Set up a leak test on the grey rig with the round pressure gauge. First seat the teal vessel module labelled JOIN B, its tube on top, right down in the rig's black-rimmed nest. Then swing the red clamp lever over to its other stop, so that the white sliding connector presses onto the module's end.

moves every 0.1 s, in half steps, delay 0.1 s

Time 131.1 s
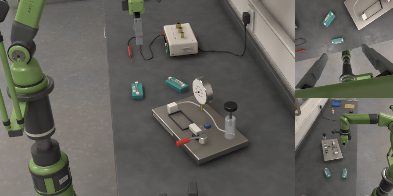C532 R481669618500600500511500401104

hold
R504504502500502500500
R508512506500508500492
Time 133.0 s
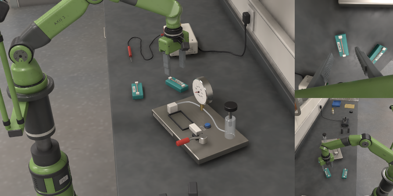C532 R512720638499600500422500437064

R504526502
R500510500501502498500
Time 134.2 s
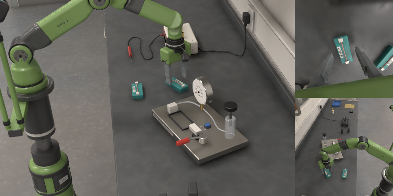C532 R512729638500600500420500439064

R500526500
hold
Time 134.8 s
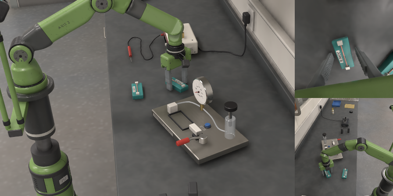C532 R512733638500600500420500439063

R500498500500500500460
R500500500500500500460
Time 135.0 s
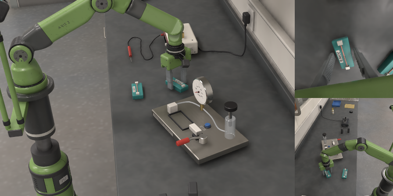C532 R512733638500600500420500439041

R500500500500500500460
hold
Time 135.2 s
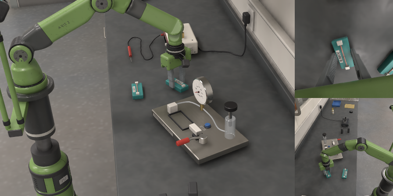C532 R512733638500600500420500439039

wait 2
R500488500
R500472500
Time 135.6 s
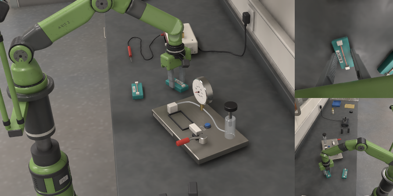C532 R512732638500600500420500439039

R502444501
R500420500
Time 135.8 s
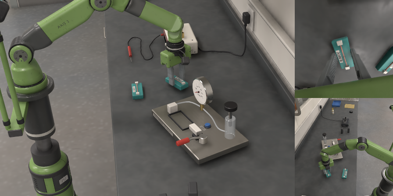C532 R512727638500600500420500439039

R500402494
R500396485500502500500
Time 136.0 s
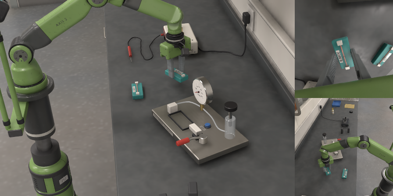C532 R512716638500600500421500439039

R500402470499504502500
R500416452499504502500
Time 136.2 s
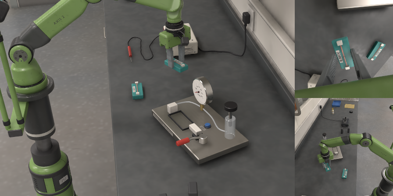C532 R512706635500600500420500440039

R502438432500506500500
R503458415500508500500
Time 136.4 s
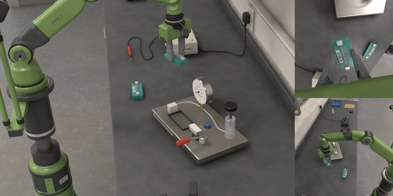C532 R513698628500600500418500442039

R503470404500508500500
R502472395498508499500
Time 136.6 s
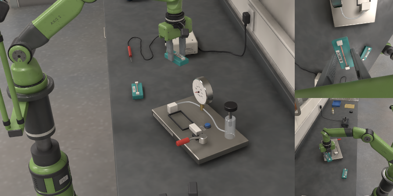C532 R513695618500600501417500445039

R503478393498508499500
R503484391498510499500
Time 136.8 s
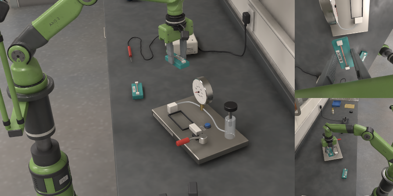C532 R513692606501600500415500447039

R503490393498510499500
R503496393499508497500
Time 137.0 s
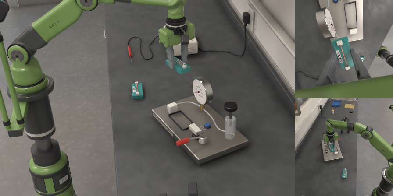C532 R513691595501600500413501450039

R502508399499508497500
R501522414499508497500
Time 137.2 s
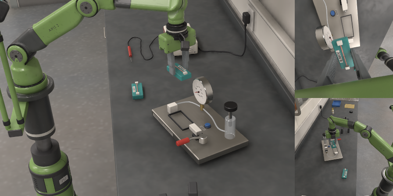C532 R513692584502600500412502453039

R501552434500506500500
R503576451499504502500
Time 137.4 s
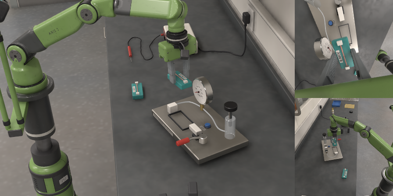C532 R513696576502600500411502455039

R501590470
R501584483499502502500
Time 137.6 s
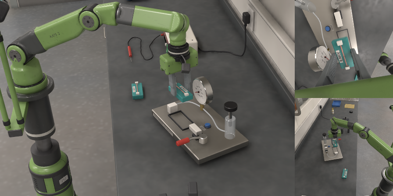C532 R513706572501600499410501456039

R500564494501500503500
R500540500
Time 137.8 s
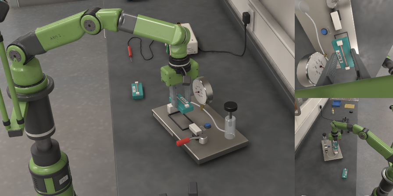C532 R513714572500600500410500456039

R500518500
hold
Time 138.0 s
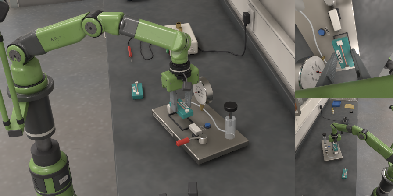C532 R513716572500600500410500456039

hold
hold
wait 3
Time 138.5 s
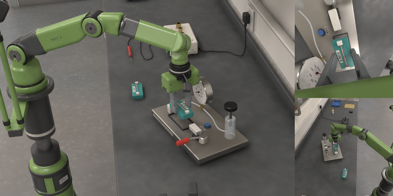C532 R513716572500600500410500456039

R499510502
R499522502
R499534502
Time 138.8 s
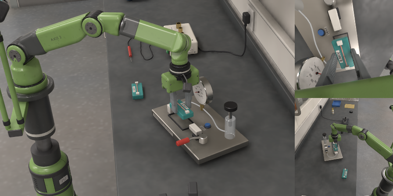C532 R513717572500600500410500456039

R500538500
R500532500
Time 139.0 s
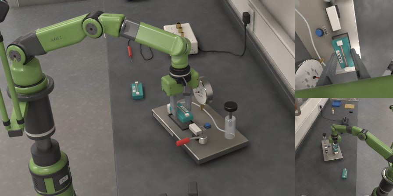C532 R513721572500600500410500456039

R500522500
R502510501
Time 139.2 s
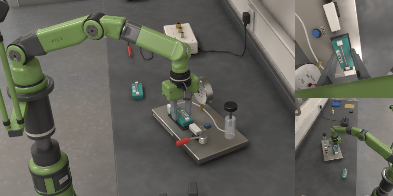C532 R513724572500600500410500456039

R500504500
hold
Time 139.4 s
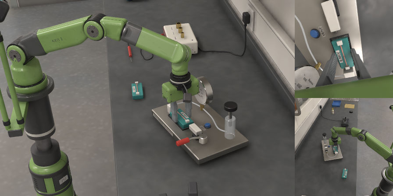C532 R513725572500600500410500456039

hold
R500500500500502500517
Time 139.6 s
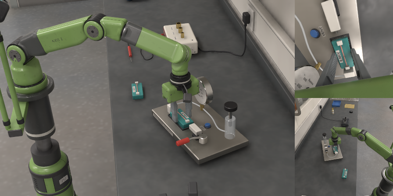C532 R513725572500600500410500456039

hold
R500500500500500500500
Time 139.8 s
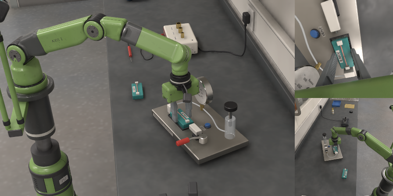C532 R513725572500600500410500457040

hold
hold
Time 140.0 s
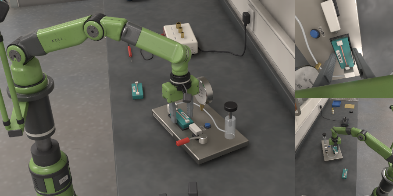C532 R513725572500600500410500456056

hold
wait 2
R500488500
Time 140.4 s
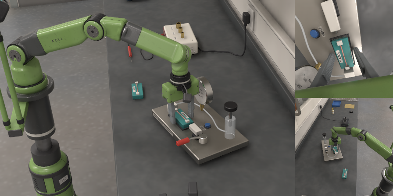C532 R513725572500600500410500456056

R501476498
R499460491497500497500
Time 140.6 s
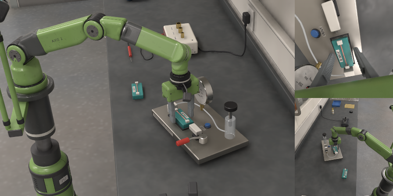C532 R513723572500600500410500456056

R496454483494500493481
R492462467491500485500
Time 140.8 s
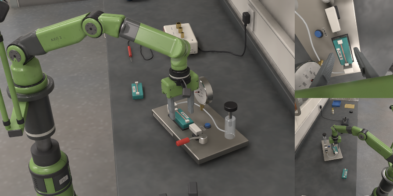C532 R513718570503600498410501456056

R490480451487500479463
R487492436483500473500
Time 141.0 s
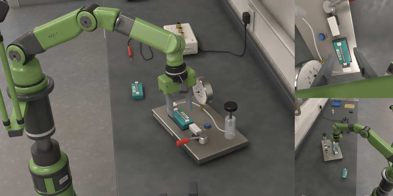C532 R512715565510599493410506456043

R485498431480500470460
R483500430481500468471
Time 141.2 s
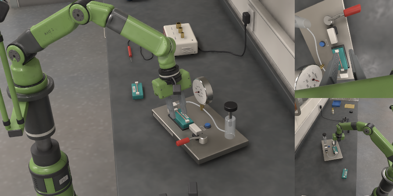C532 R510715558520597486411512455015

R486500429481500468500
R489506431482500471500
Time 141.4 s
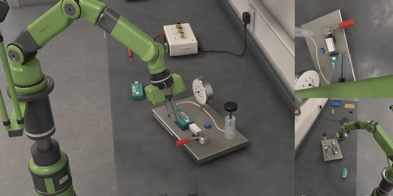C532 R508715550532593480413520454000

R495514438482500475500
R506530448486500481500
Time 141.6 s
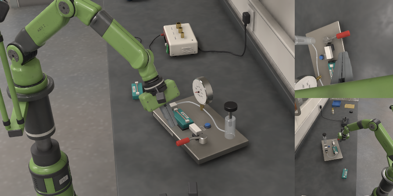C532 R507717544540588474415525453000

R515542463492500488500
R516540476
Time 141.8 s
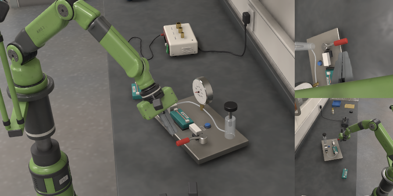C532 R509721539544585471416527452000

R512528487
R507514494
